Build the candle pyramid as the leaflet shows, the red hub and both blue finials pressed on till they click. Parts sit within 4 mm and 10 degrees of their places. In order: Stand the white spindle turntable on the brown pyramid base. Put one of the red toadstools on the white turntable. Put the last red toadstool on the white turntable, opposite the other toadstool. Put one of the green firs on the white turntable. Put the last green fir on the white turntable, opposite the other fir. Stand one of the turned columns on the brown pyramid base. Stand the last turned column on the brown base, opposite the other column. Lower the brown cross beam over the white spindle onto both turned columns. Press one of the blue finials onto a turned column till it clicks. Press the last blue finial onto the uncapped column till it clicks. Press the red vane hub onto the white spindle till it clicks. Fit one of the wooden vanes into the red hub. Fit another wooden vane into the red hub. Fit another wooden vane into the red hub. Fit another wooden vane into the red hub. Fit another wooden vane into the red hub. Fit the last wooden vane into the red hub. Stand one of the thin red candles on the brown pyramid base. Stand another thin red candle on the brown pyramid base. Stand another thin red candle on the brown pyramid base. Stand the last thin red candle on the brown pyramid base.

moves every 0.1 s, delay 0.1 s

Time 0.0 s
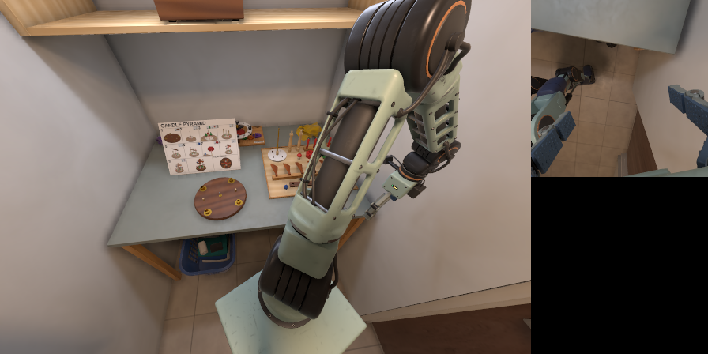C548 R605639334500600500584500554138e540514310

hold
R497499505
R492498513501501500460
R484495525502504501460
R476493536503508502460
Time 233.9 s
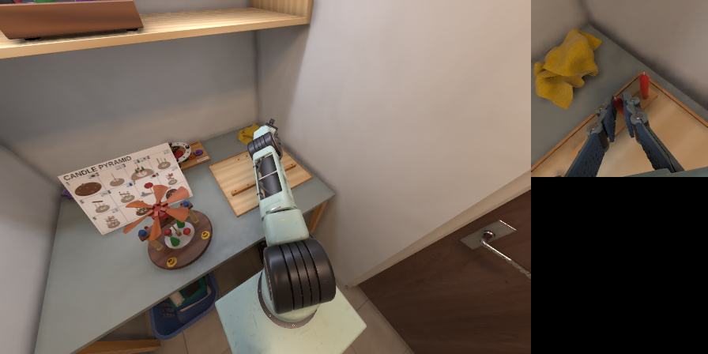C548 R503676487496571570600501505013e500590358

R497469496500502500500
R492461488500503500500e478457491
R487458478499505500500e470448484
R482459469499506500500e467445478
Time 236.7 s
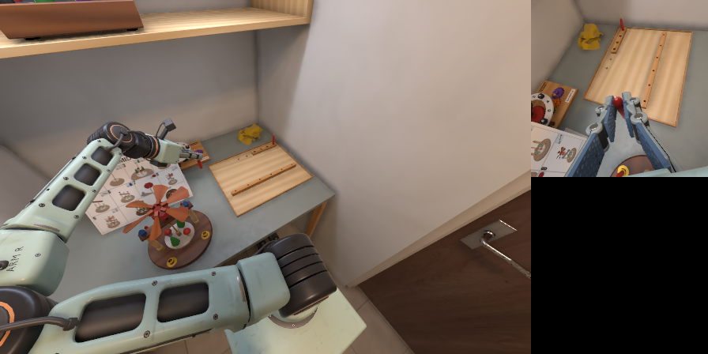C548 R434612372532571563589501454013e434563242

R471492453500506499500
R472493452500506499500
R472495450499506500500
R473499450499506500500e505510484
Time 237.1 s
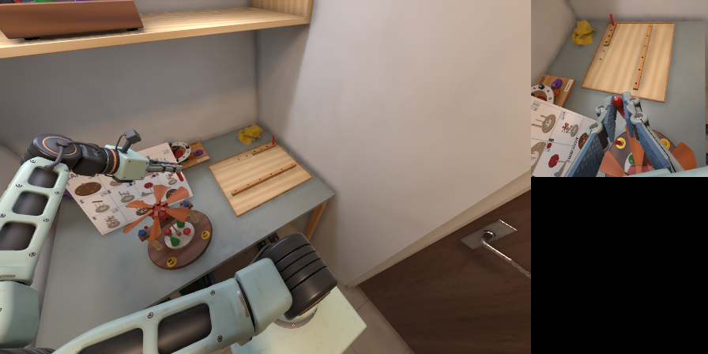C548 R422608351537571560585501447013e437568231

R473502451500506500500e503515486
R474506451500506499500
R475511449500506499500
R478516451500506500500
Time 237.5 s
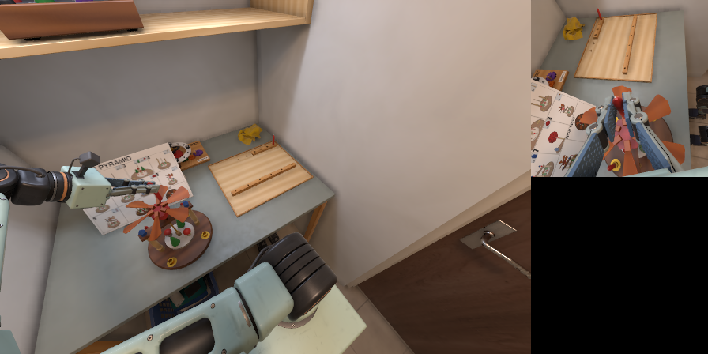C548 R409609327542571556579501439013e439574223

R479521451499506500500
R482527455499506500500
R484533458500506500500e501521494
R489541463500505500500e500526494
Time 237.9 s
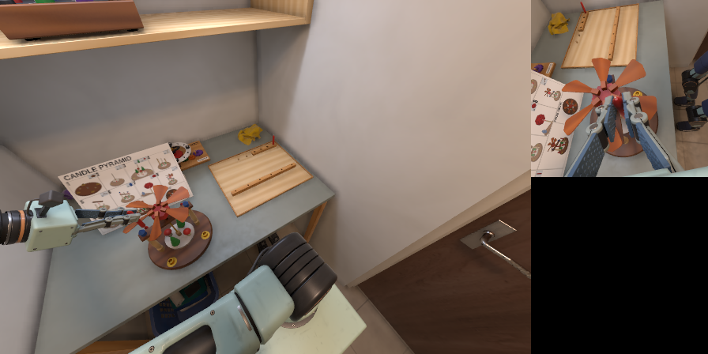C548 R401619307547571553574501433013e440581220

R493547471499505500500
R499551482499506501500
R504554491499506501500
R508555500500505500500e498528503
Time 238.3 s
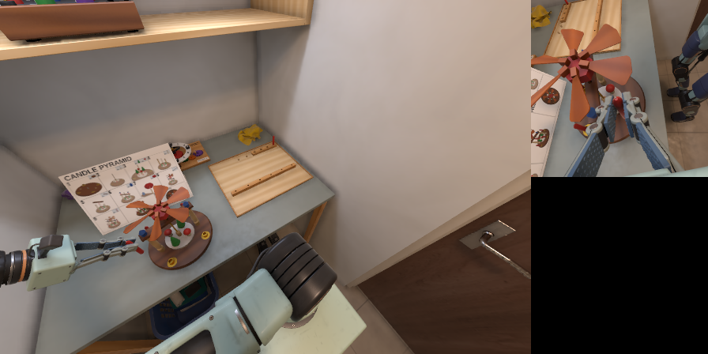C548 R399637296551571549569501428013e440589219

R511553506500505500500e498530505
R511547510e502525502
R511539512e502519501
R509528510e502514500
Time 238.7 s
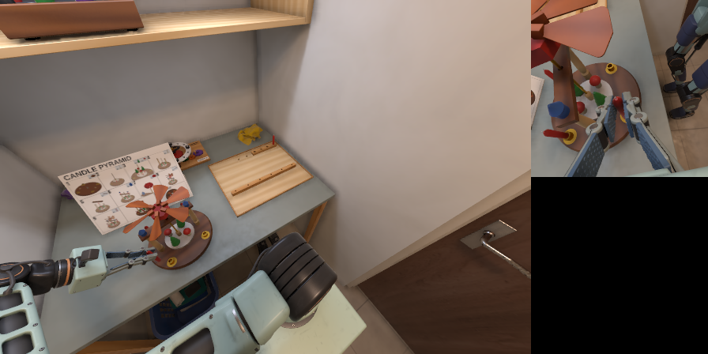C548 R403659298554570546564501423013e440601220

R506517506e501509500
R502507502
hold
hold
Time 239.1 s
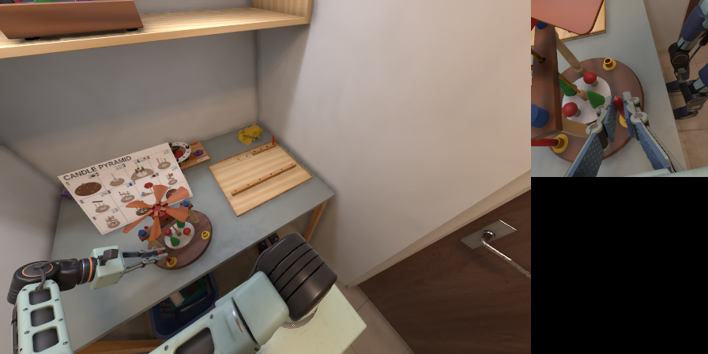C548 R406667301554571546564501423013e441605220

R500499500
hold
hold
R500501500
R500504500500501500500
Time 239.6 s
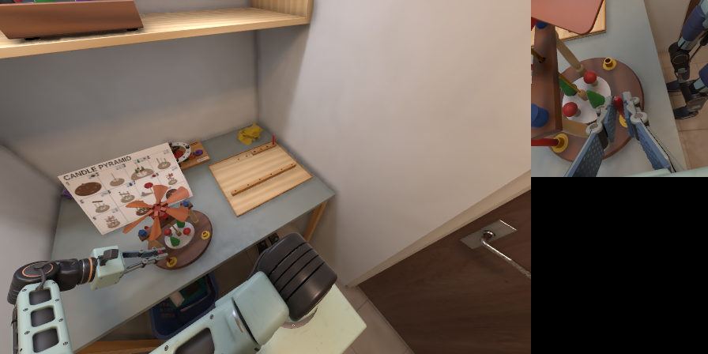C548 R406667301554571546564501423013e441605220

R500506500500501499500
R500506500
R500505500
R500505500
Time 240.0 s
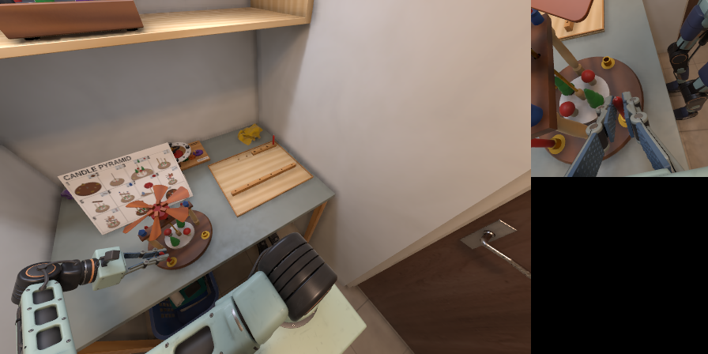C548 R406670301555570545563500423013e440606221

R500506501
R500506501
R500506500
R500507500
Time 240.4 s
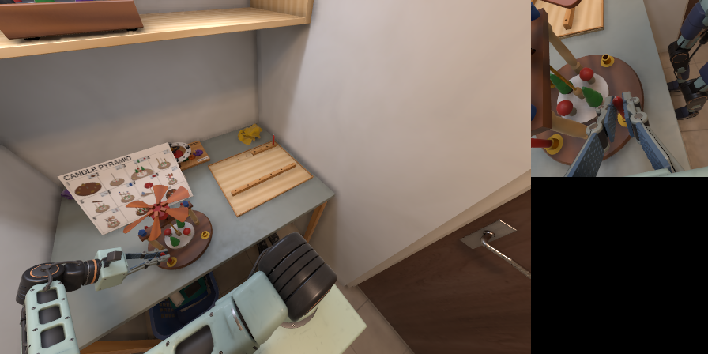C548 R406672301555570545563500423013e440607222

R500507500
R500508500
R500507500
hold
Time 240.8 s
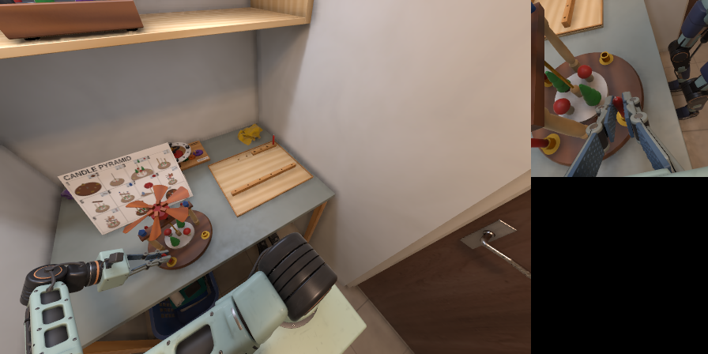C548 R406674301555570546563500423013e440608222

hold
R500500500500500500500
hold
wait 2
R500500500500500500511
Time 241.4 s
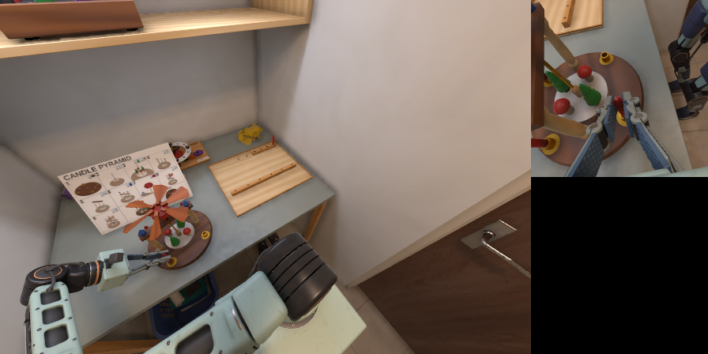C548 R406674301555570546563500423013e440608222

hold
hold
hold
R499500500
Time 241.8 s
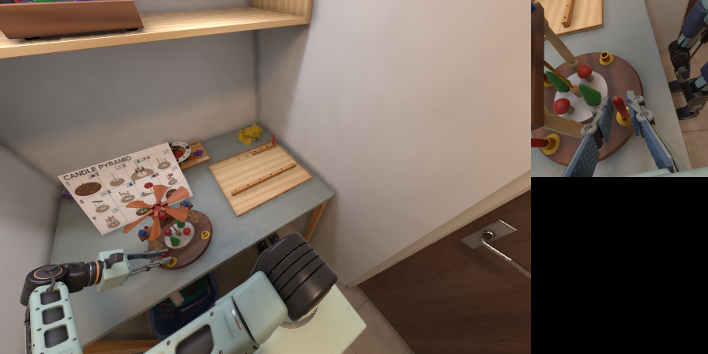C548 R406674301555570546563500423024e440608222

R495496496
R490490492
R486482489
R486474489
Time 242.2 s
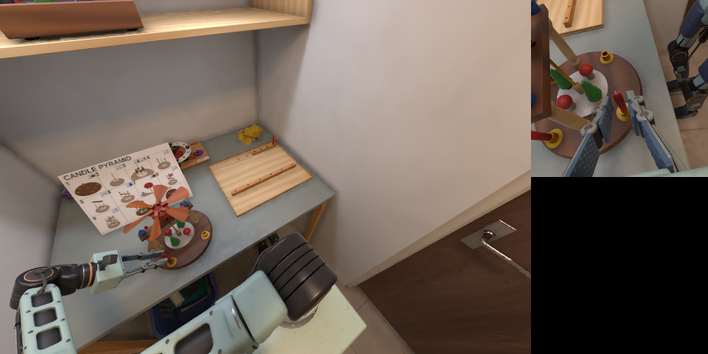C548 R402670298555570546564501423024e439606223

R488461491500499500500e499483498
R492451496501497499500
R495445498501496499500
R496444499501496499500
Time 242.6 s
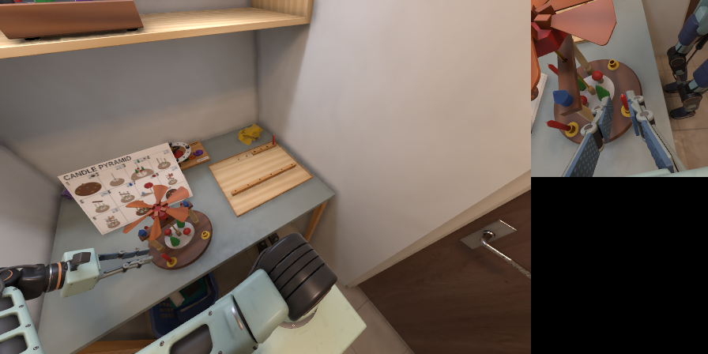C548 R398653296554569548566501425024e439599222

R497445499501496498500e501476497
R497445500501497498500e502476499
R498445503501497499500e502475500
R502447508501496499500e500478501
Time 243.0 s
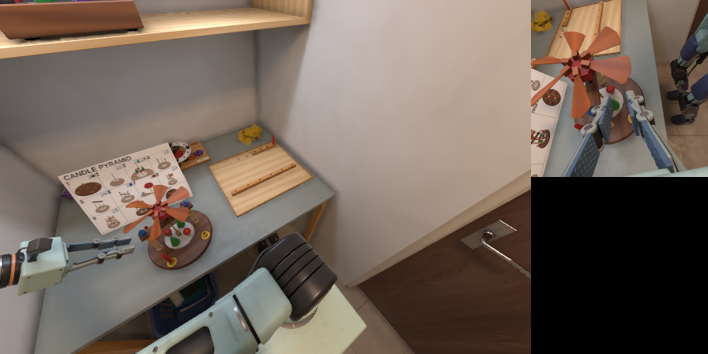C548 R397626296552568552570501429024e440584220

R507452517502496498500e503478500
R513461526502497498500e501482502
R519472536501497499500e503487500
R524481543501496499500e502493499
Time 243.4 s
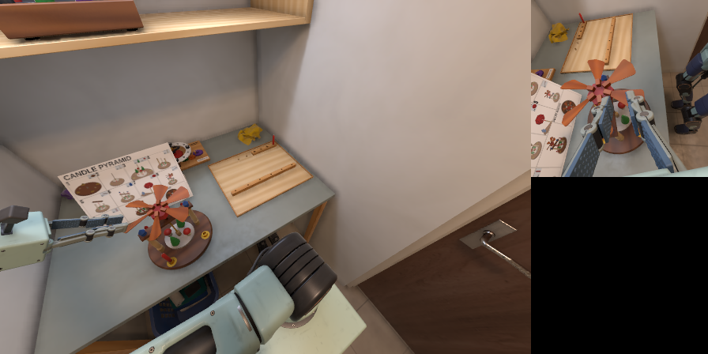C548 R402609307550567555574501433024e441576221

R527492546502496498500
R527499547502496498500
R528506548502496499500
R529510548502496499500
